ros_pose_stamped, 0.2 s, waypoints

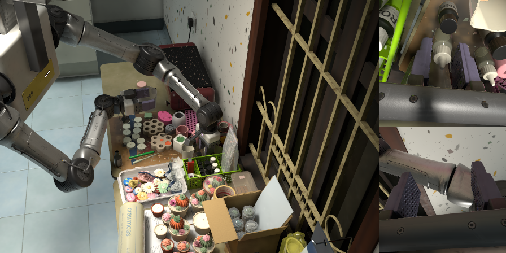R 384 244 203, 85 53 0, -53 85 0, 67. L 633 175 58, 0 0 -100, -69 72 0, 28. Base. Camera 792 -1059 1279, -14 73 -67, 98 21 3
right_pose: {position: {x: 0.3843, y: 0.2443, z: 0.2033}, orientation: {x: -0.196, y: 0.680, z: 0.193, w: 0.680}}
right_gripper: {position: 0.0666}
left_pose: {position: {x: 0.6329, y: 0.1751, z: 0.0576}, orientation: {x: -0.374, y: 0.927, z: 0.002, w: 0.000}}
left_gripper: {position: 0.0281}
base: {forward: 0.0000, left: 0.0000, turn_left: 0.000}

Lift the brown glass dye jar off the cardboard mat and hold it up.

right_pose: {position: {x: 0.3846, y: 0.2437, z: 0.2028}, orientation: {x: -0.198, y: 0.679, z: 0.195, w: 0.679}}
right_gripper: {position: 0.0936}
left_pose: {position: {x: 0.6332, y: 0.1769, z: 0.0885}, orientation: {x: -0.370, y: 0.929, z: -0.001, w: -0.002}}
base: {forward: -0.0003, left: 0.0005, turn_left: 0.000}
